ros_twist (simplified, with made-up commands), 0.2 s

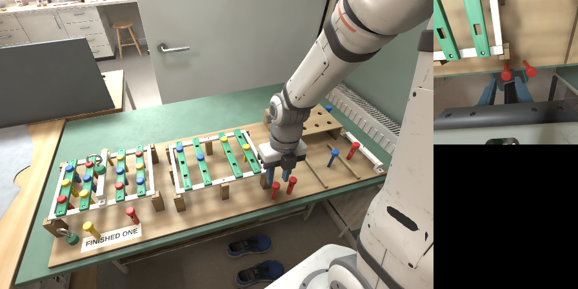R 359 -95 119, -10 3 -99, -25 -97 0, 36. Base. Camera 104 221 632, 63 -33 -70, -49 -87 -3

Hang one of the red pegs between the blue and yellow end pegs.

twist: {linear: {x: 0.003, y: -0.002, z: -0.031}, angular: {x: 0.00, y: 0.00, z: 0.00}}
gripper: {position: 0.036}
cmd_vel: {linear: {x: 0.000, y: 0.000}, angular: {z: 0.00}}
